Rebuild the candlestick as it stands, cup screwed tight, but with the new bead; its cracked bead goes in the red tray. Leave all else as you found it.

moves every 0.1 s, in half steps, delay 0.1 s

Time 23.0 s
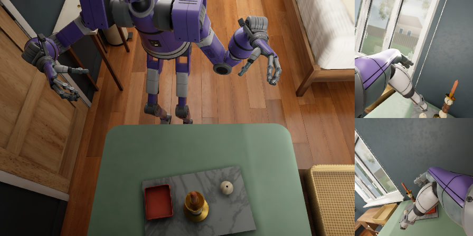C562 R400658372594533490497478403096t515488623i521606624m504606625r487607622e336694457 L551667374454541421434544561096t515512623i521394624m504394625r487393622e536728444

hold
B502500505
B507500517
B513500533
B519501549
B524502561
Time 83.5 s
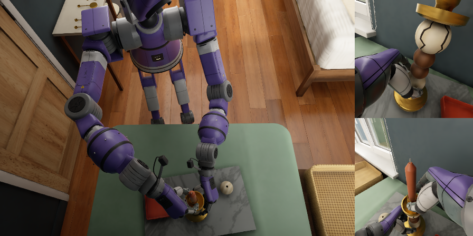C562 R495698279552582523540500409012t515528624i515566625m507545562r489543556e408662344 L496743279445570455436500577029t515483625i516423625m507455563r490457556e526717393

hold
hold
R500482500 L499506502
R498464499t502520494i504479493 L499502502t499474494i502525494
R490456499500502500500t502522493i504478492 L500498500
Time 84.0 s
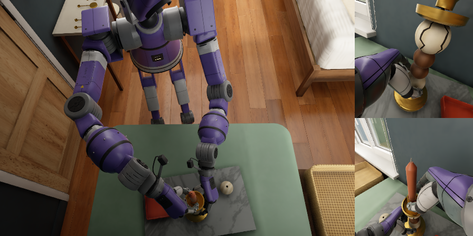C562 R494694278553582523540500408012t515528624i515565625m507545562r489543556e407660344 L496743279445570455436500577029t515483625i516423625m507455563r490457556e526717393

R477464501502504501500i504477492 L500494500t500481496i502518496
R453476503500508500500 Lt500494499i501506499
R429492506500514500500 Lt501500500i501500500
R404500507500518500500t504522493i502478492 Lt501501500i500499500
R391500508500520500500 Lt501501500i500498500
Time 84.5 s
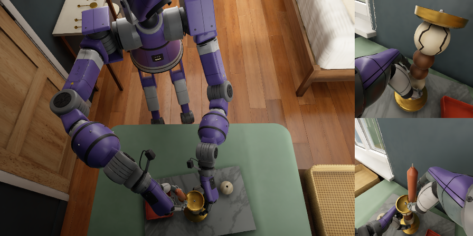C562 R481689279554582518531500405012t513528624i517565625m507545562r489543556e393656346 L496742279445571455436500577032t514485625i516421625m507455563r490457556e527717393

R387502509502520501500 Lt501501500i500498500
R387502509502520501500 L501498502t501506500i500495500m500500502r500501502
R385502510500520500500e410494544 L510488509t501509500i500492500m500501506r500501505
R389502509500520500500e419492547 L520474518t500503500i499498500m500500506r500503506
R397500509500518500500 L533458529t500504500i500496500m500500506r500502506
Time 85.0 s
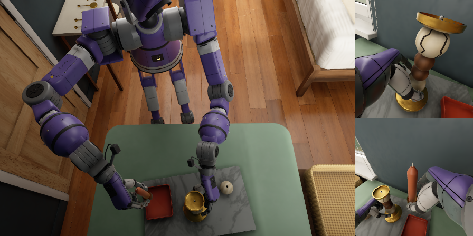C562 R452690281557582507513499401012t514528624i516565625m507545562r489543556e369655357 L498740281445571455436500577042t515492625i515414625m507456568r490459561e529717394

R408500507502516501500 L540448533t500508500i500492500m500501505r500501505
R434504506502512501500 L535460529502498499500t500510500i500490500m500501504
R455500504502508501500 L523466519
R479500502 L515472513502500499500m500500501r500500501
L512470508503500497500
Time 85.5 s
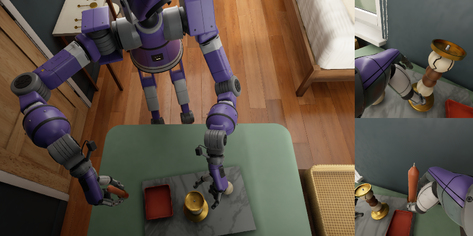C562 R436690282557582502504500400012t514528624i516565625m507545562r489543556e359655364 L506729287447572455436500577057t515502625i515405625m507457574r490460566e536716398

Rt505523493 L505448504506498495500
L500426500506498493500
L489404495507498492500e502458451
L482392489509496490500e495446438
L479394487509496490500e488440436
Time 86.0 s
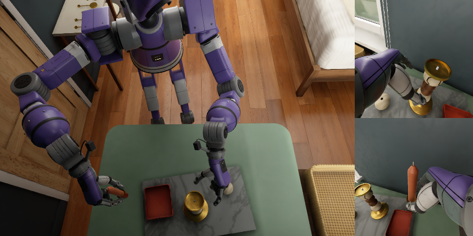C562 R436690282557582503504501400012t516528624i516565625m507545562r489543556e360656364 L505710287452577458434500575057t515502625i515404625m506457574r490460566e537708389

L481406488507496492500e483442443
L486434490506498493500
L492458493
L497478497
hold
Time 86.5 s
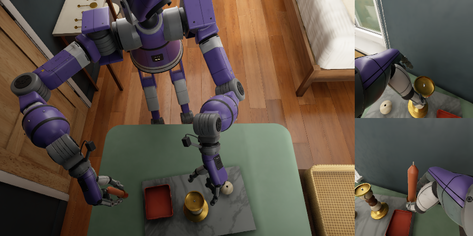C562 R436690282557582503504501400012t517528624i516565625m507545562r489543556e360656364 L502694285456581460432500574057t515502625i515404625m506457574r490460566e534698379

hold
Rt502523492
hold
hold
hold
R499500502
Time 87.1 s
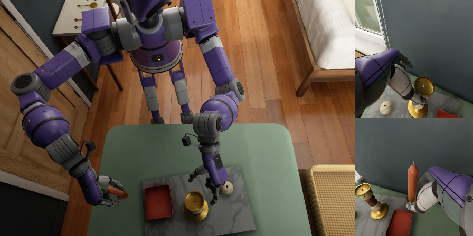C562 R436690282557582503504501400012t516528624i516565625m507545562r489543556e360656364 L502694285456581460433500574057t515502625i515404625m506457574r490460566e534698379

hold
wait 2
L493512494
R500498500 L485528487
L477542481
Rt501522493 L475546478t500498500i500504500e486504498
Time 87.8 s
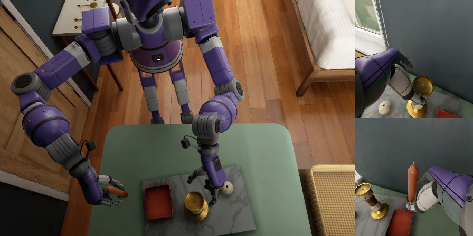C562 R436690282557582503504501400012t516528624i516565625m507545562r489543556e359656364 L500698283456581460432500574057t515502625i515404625m506457574r490460566e532699379

L478540481501500498500e490500497
L486528485t500493501i500508501m500500499r500500498e492500498
L492516493t499500500i500501500m500500501r499500500
L497506497t500496500i500505500m499500500r500500499
Lt500501499i500497499m500500501r500500501
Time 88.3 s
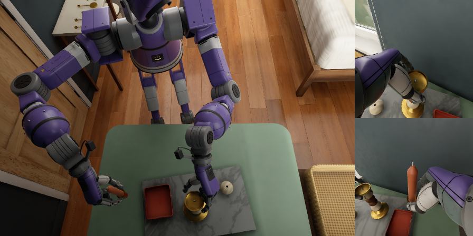C562 R436690282557582503504501400012t515528624i516565625m507545562r489543556e359656364 L496705279457581461432500574050t515498625i515411626m506457574r490460565e530700379

Lt500499500i500503500
Lt500493500i500509500m500500498r500500499
Lt500496500i500506500m500499500r500500501
Lt500497500i500499500m500500501r500500501
Lt500501500i500502500m500500501r500500501
Lt500495500i500508500m500500499r500500499
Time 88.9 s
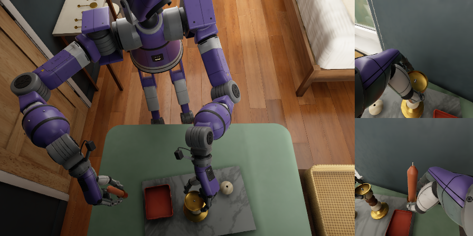C562 R436690282557582503504501400012t515528624i516565625m507545562r489543556e359656364 L496705279457581461432500574042t515493625i515415625m506456574r490460566e530700379

Lt501489499i501514499m500500497r500500497
Rt504523493 Lt500486499i501516499m500500497
Lm500500497r500500497
Lt500486499i501517498m500500497r500500497
Lt501486499m500500497r500500497
Lm500500497r500500497
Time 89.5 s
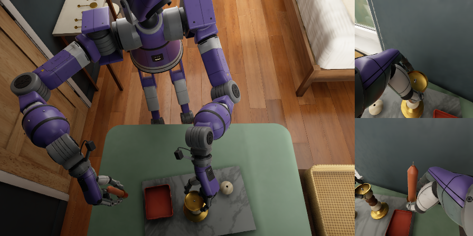C562 R436690282557582503504501400012t516528624i516565625m507545562r489543556e359656364 L496705279457581461432500574040t515491624i515417625m506456568r490460560e530700379

hold
L499496502m500500497r500499497
L499482502
L499464502m500500497r500499498
L498448506
L496448513t500486499m500499498r500499499e514474489
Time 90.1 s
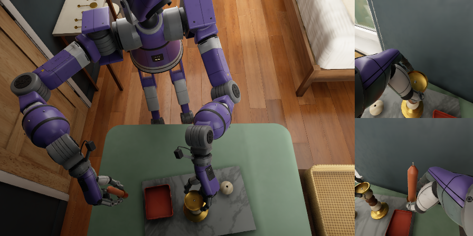C562 R436690282557582503504501400012t516528624i516565625m507545562r489543556e359656364 L496699280457581461433500574040t515492624i514417625m506456564r490458557e530697377

L495468532e520490502
L494492550e522512517
L488514569e520534531
L485528581e522544540
L488552578
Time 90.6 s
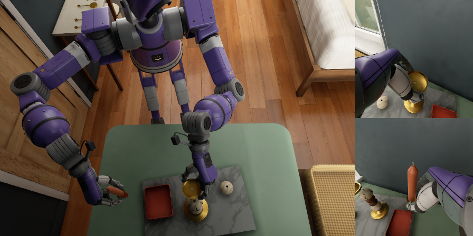C562 R436690282557582503504501400012t516528624i516565625m507545562r489543556e359656364 L493698294457581460432500574041t514492624i514418625m506455563r490458556e535701382

L495574561
L500596544502502501500
L504606530
L505610518e513542556
L507610512500502500500e511534553
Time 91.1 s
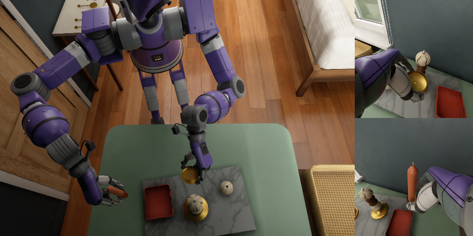C562 R436690282557582503504501400012t516528624i516565625m507545562r489543556e359656364 L493719304457581461433500574041t514492624i514418625m506455563r490458556e539715397

L508610509e506532550
L508608507e500530544
L505600506e496526536
L503590503e492520529
L502568501
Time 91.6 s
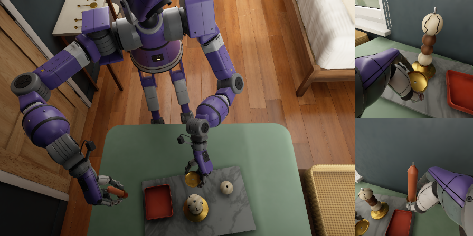C562 R436690282557582503504501400012t516528624i516565625m507545562r489543556e359656364 L495746306456581461434500575041t514492624i514418625m506455563r490458556e538721407

L501552502
L500534500
L500524500
L500512500
hold
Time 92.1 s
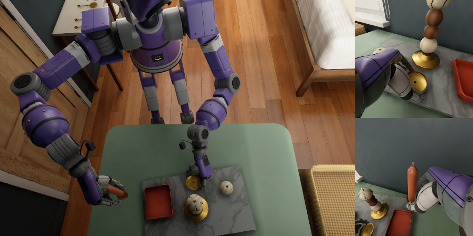C562 R436690282557582503504501400012t516528624i516565625m507545562r489543556e359656364 L495757306456581461434500575041t515492624i514418625m506455563r490458556e537723409

hold
Lt500489500i501511500r500499500
Lt500496500i500504500r500499500
Lt500501500i500499500r500501500
Lt500501500i500499500r500501500
Lt500502500i500498500
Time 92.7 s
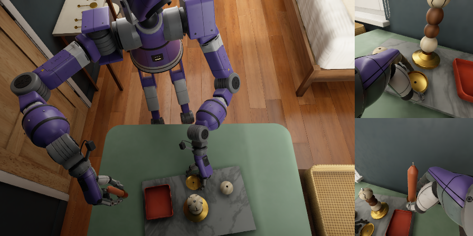C562 R436690283557582503504501400012t516528624i516565625m507545562r489543556e359656364 L495757306456581461434500575043t515494624i515416625m506455563r490458556e537723409

Rt502523492 Lt500502500i500497500
Lt500505500i500492500m500500502r500500502
Lt500508500i500489500m500501506r500501505
Lt499508500i500490500r500501505
Li500494499m500500506r500501506
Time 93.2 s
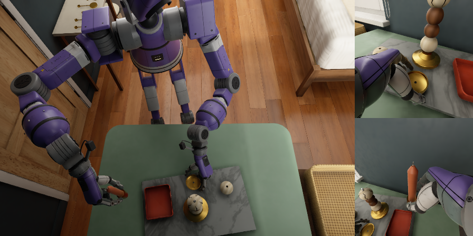C562 R436690282557582503504501400012t515528624i516565625m507545562r489543556e359656364 L495757306457581461434500575056t515502624i515405625m506456568r490459560e536723409

L502498501t499500500m500500506r500501505
L508484507t500496500i500501500
L517466513t501497500i500504501m500500503r500500502
L522444511t501495500i500506501
L523428500i500505501e532478489
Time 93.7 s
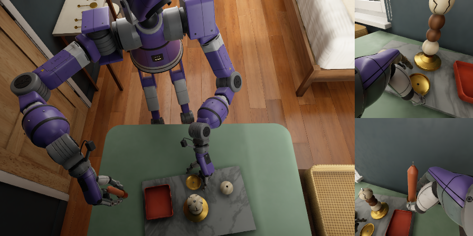C562 R436690282557582503504501400012t515528624i516565625m507545562r489543556e359656364 L498751308457581461433500575053t515499624i515407626m506456574r490460566e540722410

L516414480t500492501i500509501m500500498r500500498e523470465
L512406460t500499500i500499500m500501500r500501500e509464446
L504402449t500495500i500502500m500500499r500500499e496460436
L506400445500498500500t500502499i500497499m500500501r500500501e491454433
L506400445t500498500i500501500e488450434
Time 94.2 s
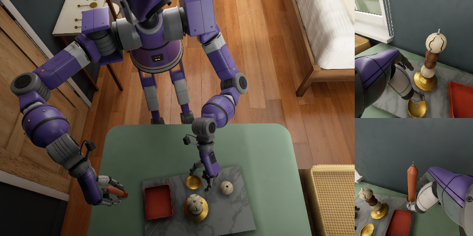C562 R436690282557582503504501400012t515528624i516565625m507545562r489543556e359656364 L501724297457581461433500574046t515494624i515411626m506457574r490460565e542713397

L506398445t500503500i500498499e486446435
L506406450e486448440
L505416456500498500500e486450448
L503440470
L502456478
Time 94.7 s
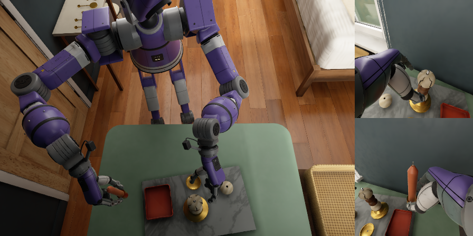C562 R436690282557582503504501400012t515528624i516565625m507545562r489543556e359656364 L502704286457581461432500574048t515496625i515410625m506457574r490460566e538700383

L501482490
hold
hold
L493512494
L487526488
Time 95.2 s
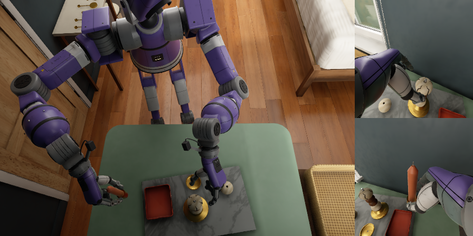C562 R436690283557582503504501400012t515528624i516565625m507545562r489543556e359656364 L502703284457581460432500574048t515496625i515410625m506457574r490460566e537699382

L478542481
L475548478t500498500i500504500
L479542479
L486530485t500492500i500510500m500500498r500500499
L493514494t499500500i500502500m499500500r500500501
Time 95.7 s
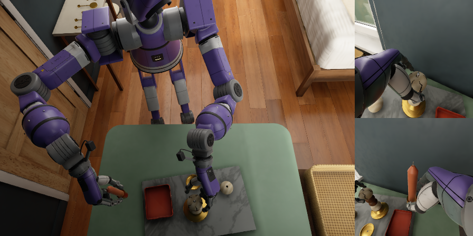C562 R436690282557582503504501400012t515528624i516565625m507545562r489543556e359656364 L497713280457581461432500574042t515493625i515415625m506456574r490460566e532701381

Lt499500500i500498500m500500501r500500501
Lt500501500m500500501
Lt500499500i500504500
Lt500496500i500506500
L500500500t500496500i500506500
Li500505500
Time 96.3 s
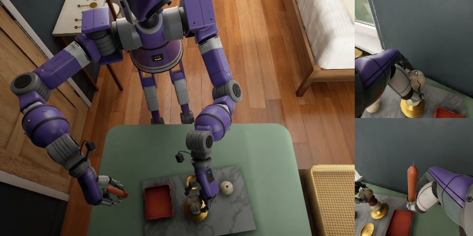C562 R436690282557582503504501400012t515528624i516565625m507545562r489543556e359656364 L496713279457581460432500574037t515490625i515420625m506457574r490460567e531702381

Lt500497500i500505500
Lt500497500i500500501
Lt500496500i500499500
Lt500496500
Lt500496500
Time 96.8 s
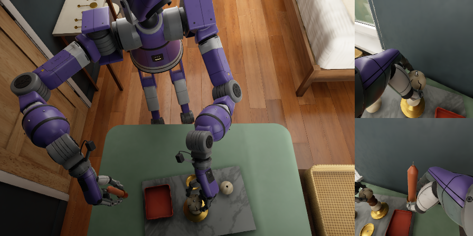C562 R436690282557582503504501400012t515528624i516565625m507545562r489543556e359656364 L496713279457581460432500574033t514486625i515421626m506457574r490460567e531702381

Lt501497500i501504500r500500499
Lt501492499i501511499m500500498r500500497
Lt501485497i501517497m500500497
Lt501483497i501517497m500500497r500500497
Lt501482497i502518497m500500497r500500497
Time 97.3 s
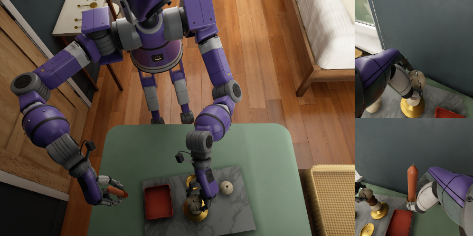C562 R436690282557582503504501400012t515528624i516565625m507545562r489543556e359656364 L496713279457581460432500574029t515484624i515423625m506456571r490460563e531702381

Lt501482497m500500497r500500497
Lm500500497r500500497
Lm500500497r500499497
L500496500
L500480500m500500497r500499497
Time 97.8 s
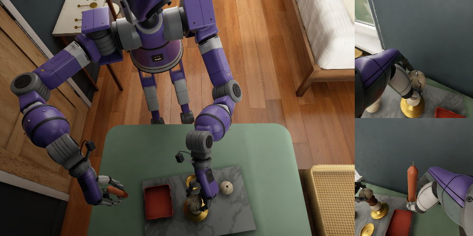C562 R436690282557582503504501400012t515528624i516565625m507545562r489543556e359656364 L496713279457581461432500573029t515484624i515423625m506456567r490459559e531702381

L500460500
L500436500m500500497r500499498
L500422500e504460478
L498420499m500499498r500499499e505458476
L496430501e500462479
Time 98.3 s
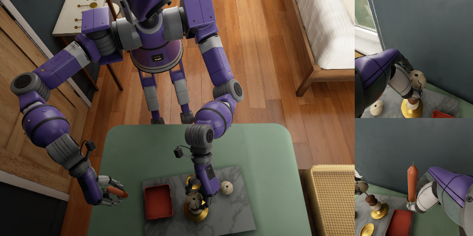C562 R436690282557582503504501400012t515528624i516565625m507545562r489543556e359656364 L496696279457581460432500573030t515484624i515423625m506456563r490457556e532694376

L482456503500504500500
L467482505500506500500
L452522509500508500500
L443546510500510500500
L436568511500512500500
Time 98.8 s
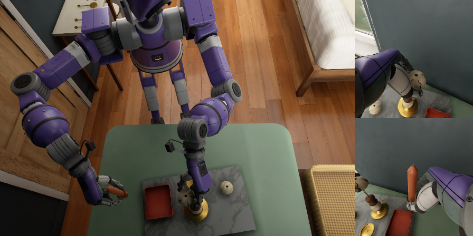C562 R436690282557582503504501400012t515528624i516565625m507545562r489543556e359656364 L487697281455581463436500577030t515484624i515423625m506455562r490457555e528694375

L435580510500512500500
L432590511500512500500
L435592510500512500500e476538518
L436594511499512502500e476534518
L438594511499510502500e472534519
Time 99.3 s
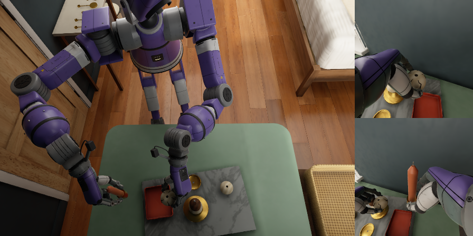C562 R436690282557582503504501400012t515528624i516565625m507545562r489543556e359656364 L470719284451581468445500584030t515484624i515423625m506455562r490457555e521704379

L440592512500510500500e468532518
L443592510500510500500e466528517
L454590507500508500500e468524516
L469584506498506499500e475520515
L486570504
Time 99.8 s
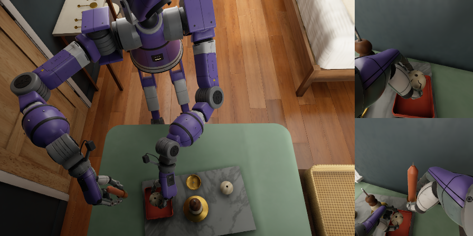C562 R436690282557582503504501400012t515528624i516565625m507545562r489543556e359656364 L456744286449581472452500588030t515484624i515423625m506455562r490457555e513711383

L498554501
L500536500
L500524500
L500512500
hold
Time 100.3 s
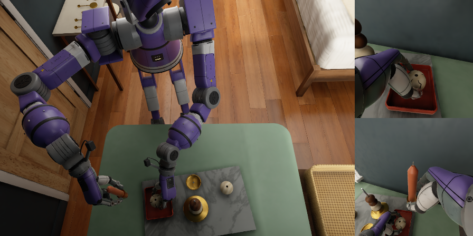C562 R436690282557582503504501400012t515528624i516565625m507545562r489543556e359656364 L456752286449581472452500588030t515484624i515423625m506455562r490457555e511713385

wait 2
Lt501491499i501509499
Lt501500500i500501500
Lt500501500i500499500
Lt500501500i500499500
L500500500t500501500i500498500
Lt500502500i500497500
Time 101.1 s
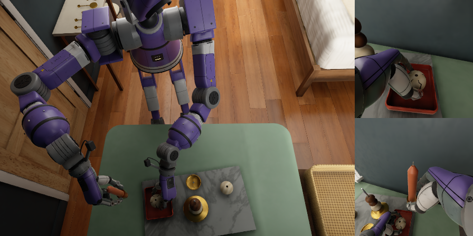C562 R436690282557582503504501400012t515528624i516565625m507545562r489543556e359656364 L456752286449581472452501588033t515486624i515421625m506455562r490457555e511713385

Lt500508500i500492500m500501504r500501504
Lm500501506r500501505
Lt500505500m500500506r500501505
Lm500500506r500501505
L505492504m500500506r500501505
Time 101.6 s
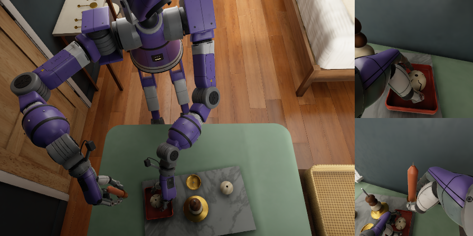C562 R436690282557582503504501400012t515528624i516565625m507545562r489543556e359656364 L456752286449581472452501588045t515494625i515413625m506456571r490459563e511713385

L514478508r500501504
L533462516502498501500t500503500i500497500
L550452527502494501500
L570452537500490500500t500502500e569512527
L585466546500486500500i500499500e575514537
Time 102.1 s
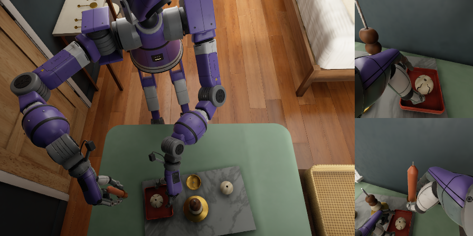C562 R436690282557582503504501400012t515528624i516565625m507545562r489543556e359656364 L466743291450581470449500586048t515497625i515410625m506456574r490460566e521715389

L599472548500482500500
R500498500 L602478549502480501500
L602482544502482501500
L605488539502480499500e566500546
L608496530501480498500e560494543
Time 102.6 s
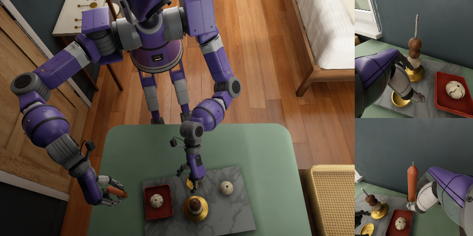C562 R436690282557582503504501400012t515528624i516565625m507545562r489543556e359656364 L492737303455581462435500576049t515497625i515410625m506456574r490460566e538718401

L614502523501480498500e558492544
L611510514502480501500e549492539
L608514507502480501500e542490533
Rt503522493 L606516502500482500500
L598516502501484498500
